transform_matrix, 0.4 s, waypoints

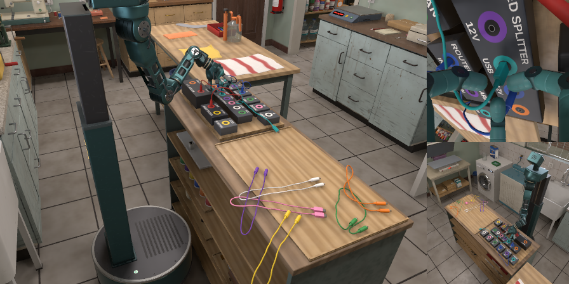R 533 173 976, 44 13 -89, -65 73 -21, 25, tips 0 -22 136, 17 10 136, -18 11 136. Base. Camera -180 -1329 1717, 34 77 -54, 92 -40 1
matrix: -0.626 -0.645 0.437 0.533 -0.667 0.734 0.127 0.173 -0.403 -0.213 -0.890 0.976; gripper: 0.025; thumb: 0.000 -0.022 0.136; index: 0.017 0.010 0.136; middle: -0.018 0.011 0.136
base: 0.000 0.000 0.000

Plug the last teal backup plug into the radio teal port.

matrix: -0.626 -0.645 0.438 0.518 -0.668 0.734 0.126 0.169 -0.403 -0.213 -0.890 1.045; thumb: 0.000 -0.020 0.136; index: 0.019 0.011 0.137; middle: -0.018 0.010 0.136
